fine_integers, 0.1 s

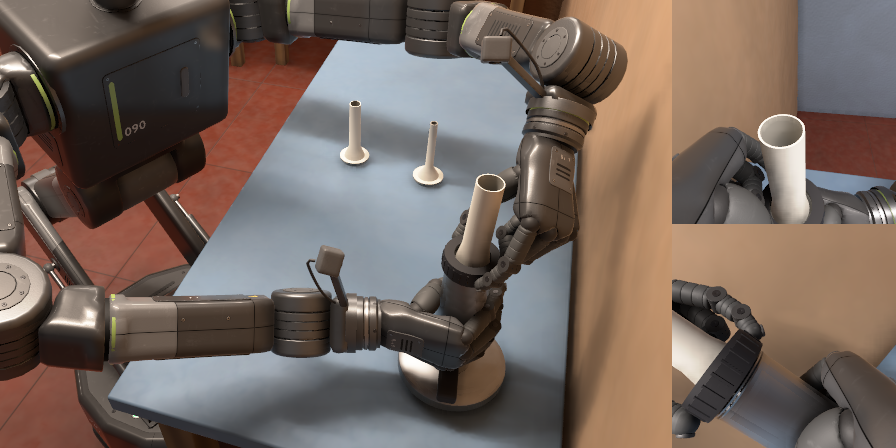R 677 75 111, 17 99 0, 99 -17 -1, 11, tips 16 18 123, 23 47 124, 4 41 122, -12 47 122, -28 58 109. L 665 36 189, -31 -45 -84, -82 58 0, 37, tips 17 -10 124, 15 -78 125, 6 -45 63, -10 -42 56, -22 -42 51. Base. Camera 885 -382 663, -52 51 -68, 71 71 -1
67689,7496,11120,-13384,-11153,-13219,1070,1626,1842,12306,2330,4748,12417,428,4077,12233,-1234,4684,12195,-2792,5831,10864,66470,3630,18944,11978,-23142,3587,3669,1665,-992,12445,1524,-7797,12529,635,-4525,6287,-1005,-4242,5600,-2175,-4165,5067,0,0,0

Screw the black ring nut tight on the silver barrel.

67757,7384,11170,-13533,-11067,-13468,0,1603,2818,12238,1912,3404,11797,429,4071,12233,-1234,4676,12195,-2774,5839,10863,66503,3725,19023,12178,-22969,3577,3439,1665,-892,12445,1524,-7897,12529,637,-4450,6253,-1005,-4142,5600,-2136,-4167,5062,-2,-9,-2
